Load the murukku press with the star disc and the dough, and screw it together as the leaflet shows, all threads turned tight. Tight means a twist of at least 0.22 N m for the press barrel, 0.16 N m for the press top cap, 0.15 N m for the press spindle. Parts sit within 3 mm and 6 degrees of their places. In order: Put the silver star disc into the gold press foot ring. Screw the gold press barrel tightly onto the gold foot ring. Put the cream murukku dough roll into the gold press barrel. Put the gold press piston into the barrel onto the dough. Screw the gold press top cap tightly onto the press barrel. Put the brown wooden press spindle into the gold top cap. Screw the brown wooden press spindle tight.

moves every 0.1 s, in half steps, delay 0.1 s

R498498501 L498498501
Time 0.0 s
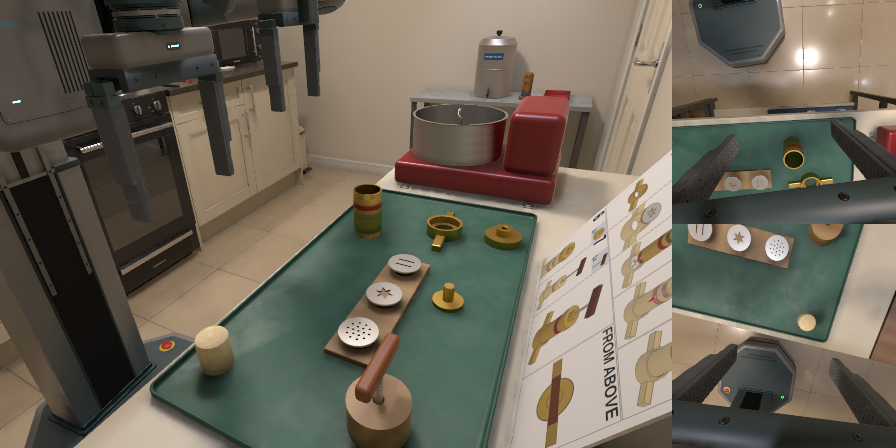C528 R452549361500600500460500408128e403487292 L479539442500600500540500592128e489489524

B501503501
B505511504
B510522508
B516533513
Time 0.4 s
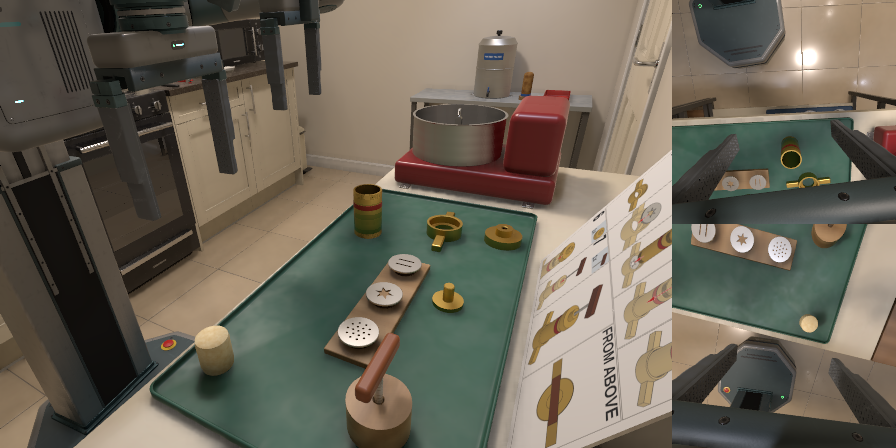C528 R454548363500600500461500408128e405487294 L480539444500600500539500592128e490489526

R505500509 B520542516
B523550519
B525557522
B527561524
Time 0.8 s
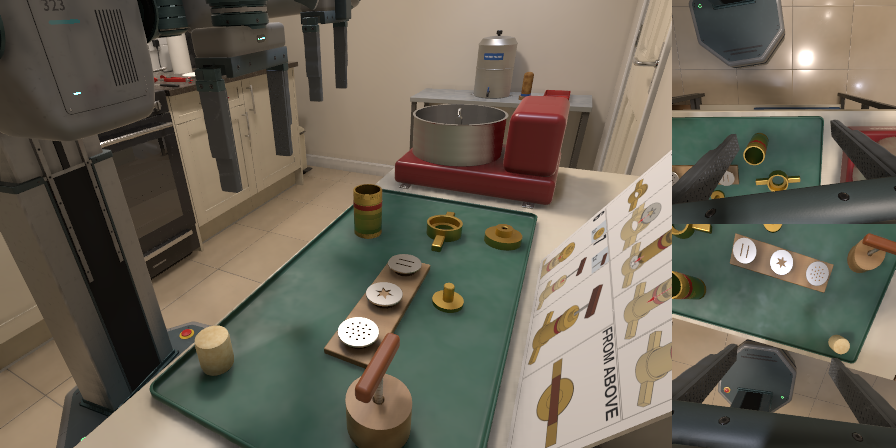C528 R474549382500600500465500406128e425487308 L496540465500600500535500594128e500490544

B528562524
B528562523
B527560523
B525555521
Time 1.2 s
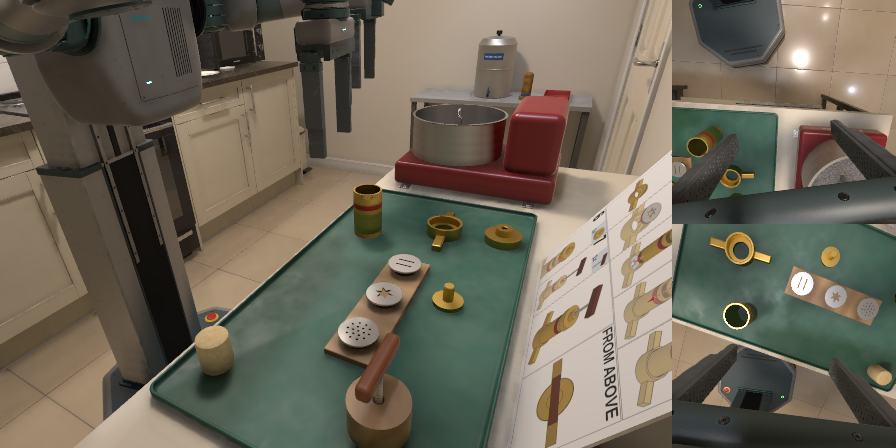C528 R501549414500600500472500404128e461487339 L517539498500600500527500596128e516489581

B522548519
B518539516
B514530512
B509519507
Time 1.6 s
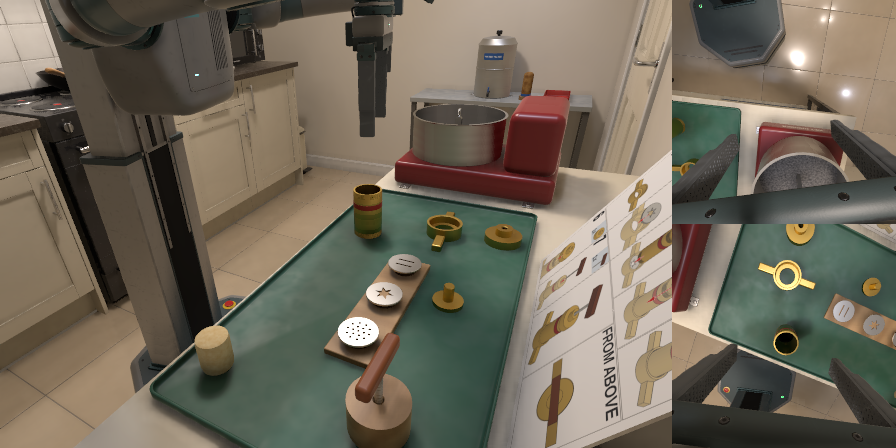C528 R515549433500600500477499403128e477487354 L527540518499600499523501597128e522489597

B504508503
hold
hold
hold
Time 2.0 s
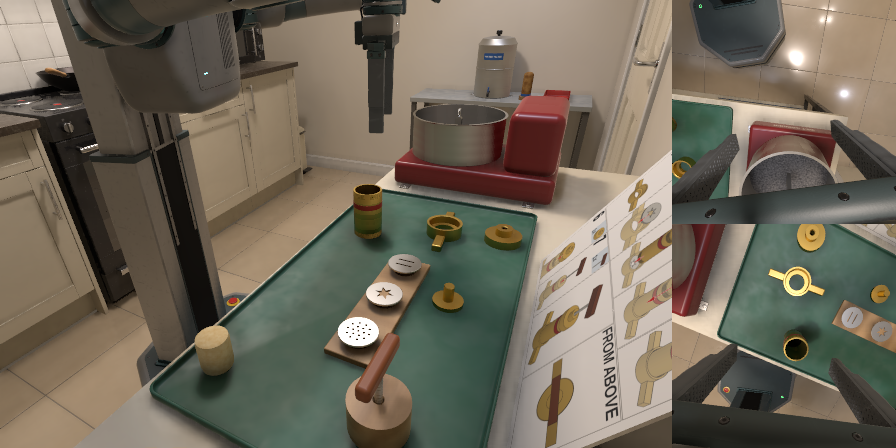C528 R517549436500600500477500403128e482487359 L529539521500600500522500597128e524489603

hold
hold
hold
hold
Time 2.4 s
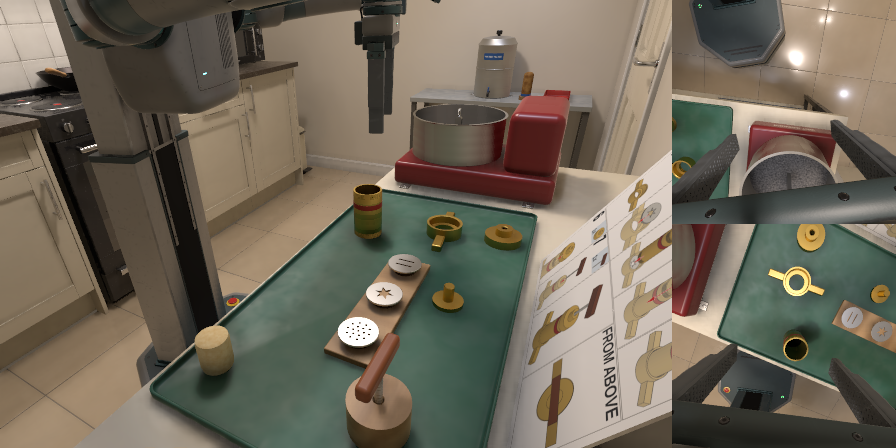C528 R517549436500600500477500403128e482487359 L529539521500600500522500597128e524489603

hold
R494516457500516500460 L539494462500480500500
R491534414500530500460 L583492426500456500500
R488546372500544500460 L620496393502426499500
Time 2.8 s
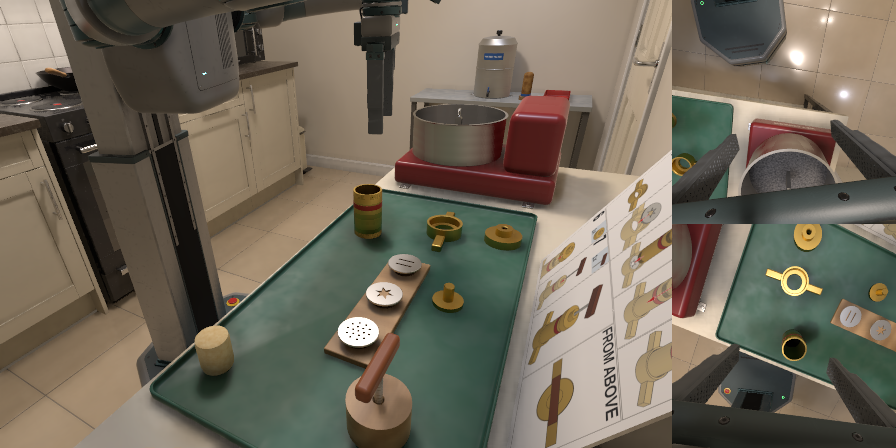C528 R517550433500600500473500404107e481487358 L532539519500600500517501599128e524489602

R487546353502552499480 L628504381502406499500
R486540349500562500500e393524421 L629512383501388497500e545492370
R484534352499574498500e392518430 L625520390500376496500e536496375
R485536358497582499500e400516440 L619530397500368496500e530500371
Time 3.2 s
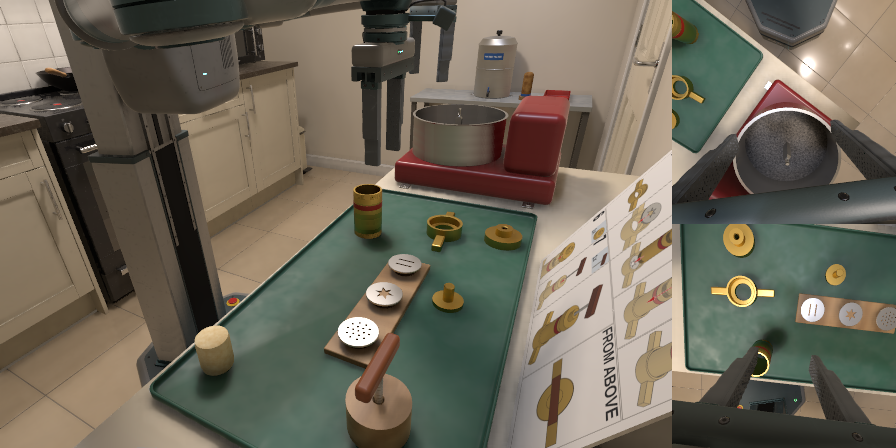C528 R515558409500600501445500417071e465493344 L554540499498600501463499593128e533489582

R484544363497584499500 L608534408500372496500
R487562375498584501500 L576528435499406496500
R489578387500580500500
R489590399500576500500 L512504491
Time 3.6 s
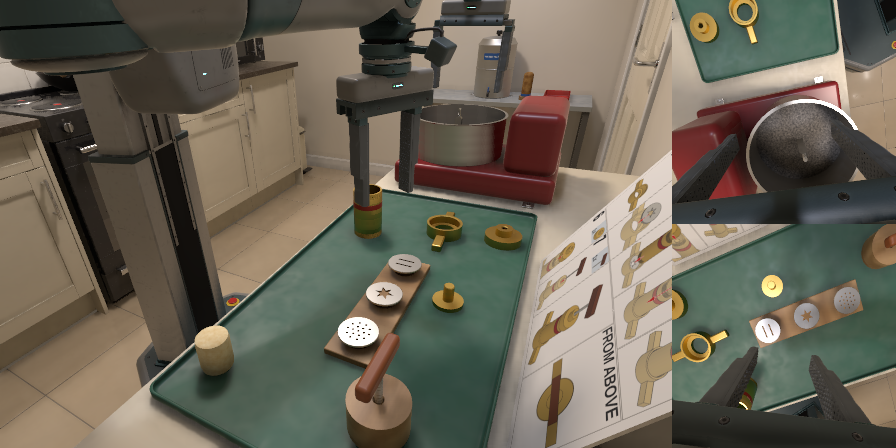C528 R513566386500600500412500453071e448497335 L570545485498600501414498551128e538489563

R491594414497568499500
R492598441497548499500
R496594467497528499500
R498568488
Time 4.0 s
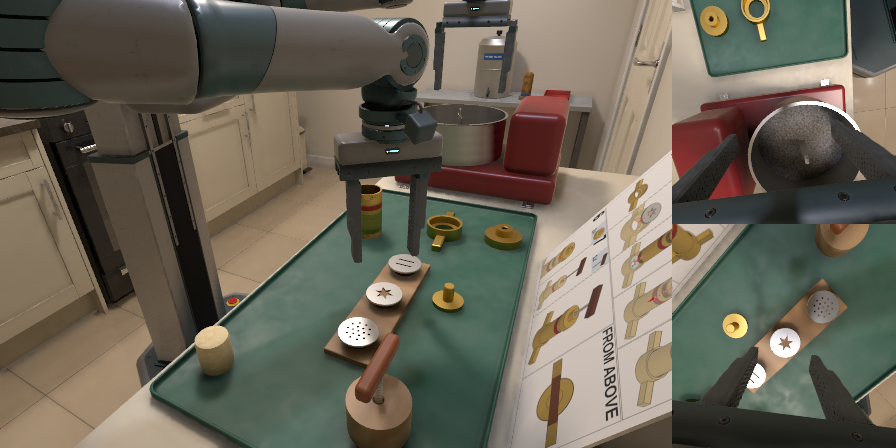C528 R512583372500600500401500487071e439503331 L571545484500600500412500548128e538489562

hold
hold
hold
hold
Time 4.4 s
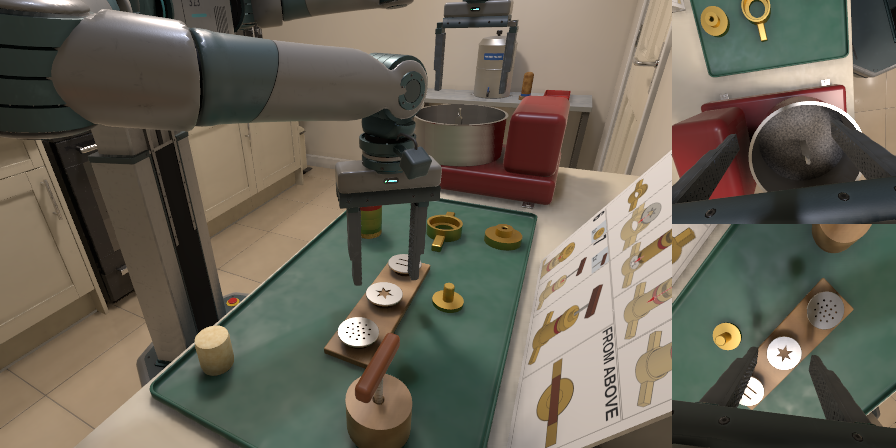C528 R512590371500600500400500490071e438507331 L571546484500600500412500548128e538489562

L499498503
hold
hold
R500496504 L498496505
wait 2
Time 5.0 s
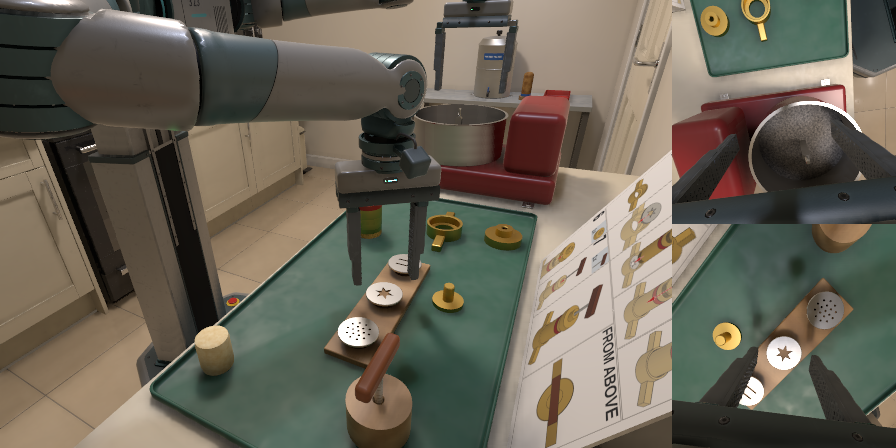C528 R512589371500600500400500490071e438507331 L571545484500600500412500548128e538489562

R497496503
hold
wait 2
R499530503e510510505
R499558503502500499500e511520507
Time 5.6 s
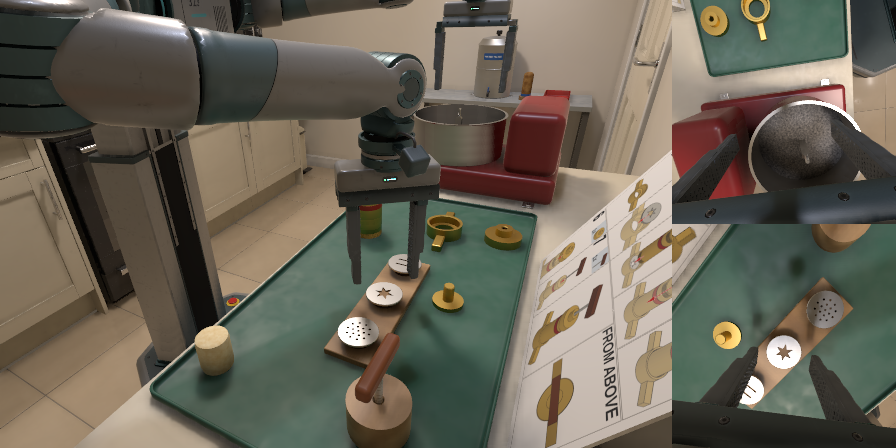C528 R512589371500600500400500490071e438507331 L571545485500600500412500548128e538489562

R496558501e511520507
R498532501
hold
hold
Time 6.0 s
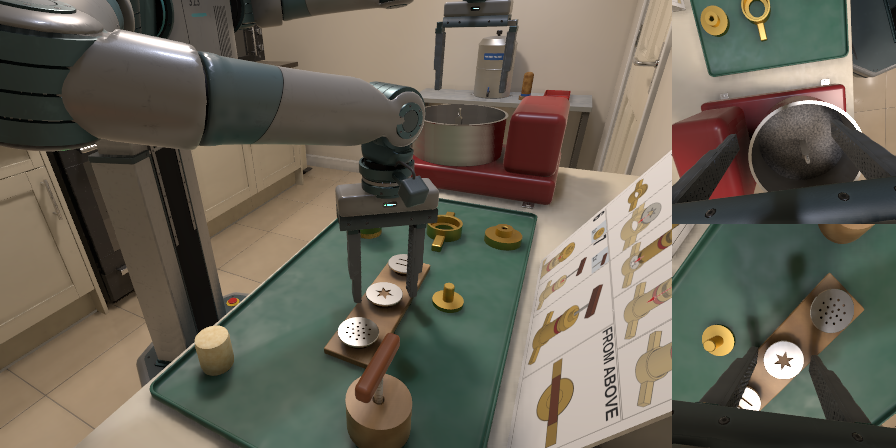C528 R512598371500600501400500490071e439509332 L571545484500600500412500548128e538489562

R499498503
R499498503
R499498503500500500460
R499498503500500500460
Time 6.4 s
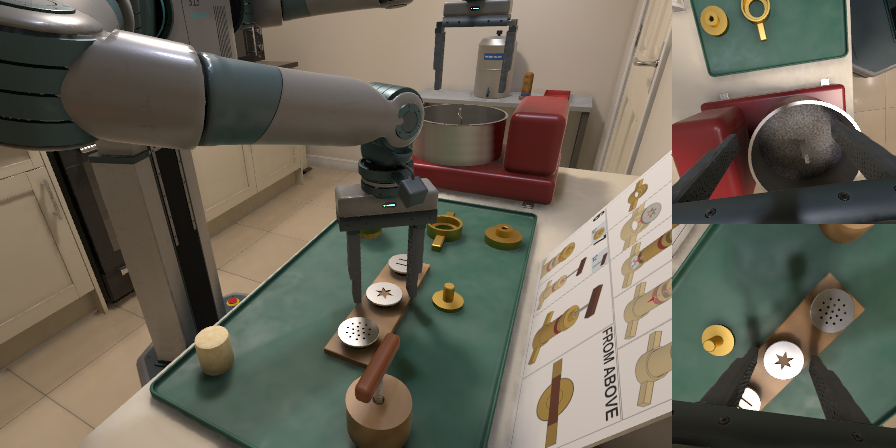C528 R512598371500600501400500490070e439509332 L571545485500600500412500548128e538489562

R499498503500500500460 L497498503
R499498503498500501490
R509482518500504500490
R527458543500510500490
